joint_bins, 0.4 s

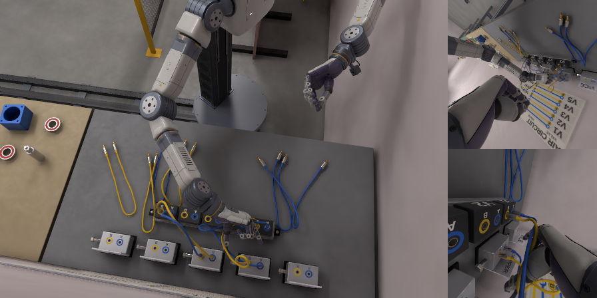R joints 15 64 -1 66 105 -37 -121, 615 -667 113, 72 -50 -49, 56 83 -1, 69, tips 17 -13 123, 15 98 126, 6 44 75, -10 40 66, -21 39 59. L joints 101 10 -99 86 -22 18 5, 540 -250 332, 53 -84 4, 72 48 50, 0, tips 14 -46 122, 22 -51 126, 4 -49 125, -13 -51 122, -28 -53 109. Torso joints 709. Base. Camera 658 -797 1184, -26 29 -92, 76 65 -1

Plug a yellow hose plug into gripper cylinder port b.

69 149 165 169 130 145 158 92 128 145 130 128 118 128 129 128 127 128 128 127 128 128 126 128 128 128 127 128 129 128 1 128 128 128 128 128 128 128 128 128 128 128 128 128 128 128 128 128 128 128
